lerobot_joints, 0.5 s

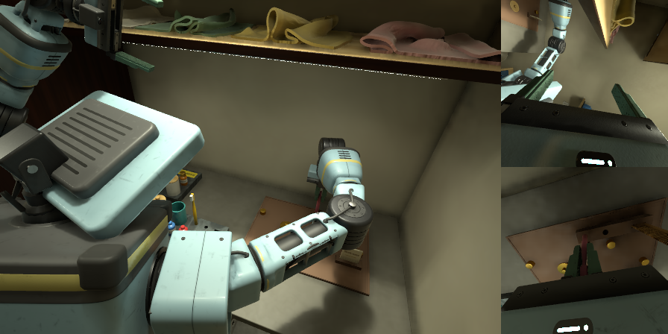R joints 117 68 -89 65 89 -92 18, 522 -592 105, 0 0 -100, -35 -94 0, 11. L joints 143 2 -44 66 -55 72 -102, 355 -130 647, -22 -92 -32, -4 -31 95, 110. Torso joints 414. Base. Camera -203 -317 734, 82 -2 -57, 0 -100 3
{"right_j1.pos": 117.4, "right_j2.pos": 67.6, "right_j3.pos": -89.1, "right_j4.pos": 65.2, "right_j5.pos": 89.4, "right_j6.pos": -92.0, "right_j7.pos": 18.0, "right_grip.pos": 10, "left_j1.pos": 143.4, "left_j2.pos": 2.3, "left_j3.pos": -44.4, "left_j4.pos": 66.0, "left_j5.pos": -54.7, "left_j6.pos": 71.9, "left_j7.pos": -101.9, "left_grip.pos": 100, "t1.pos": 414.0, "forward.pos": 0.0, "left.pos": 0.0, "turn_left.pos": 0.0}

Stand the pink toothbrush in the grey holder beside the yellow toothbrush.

{"right_j1.pos": 118.9, "right_j2.pos": 67.4, "right_j3.pos": -88.2, "right_j4.pos": 65.0, "right_j5.pos": 89.0, "right_j6.pos": -94.4, "right_j7.pos": 17.9, "right_grip.pos": 7, "left_j1.pos": 143.4, "left_j2.pos": 2.3, "left_j3.pos": -44.4, "left_j4.pos": 66.0, "left_j5.pos": -54.7, "left_j6.pos": 71.9, "left_j7.pos": -101.9, "left_grip.pos": 100, "t1.pos": 414.0, "forward.pos": -0.1, "left.pos": 0.2, "turn_left.pos": 0.0}
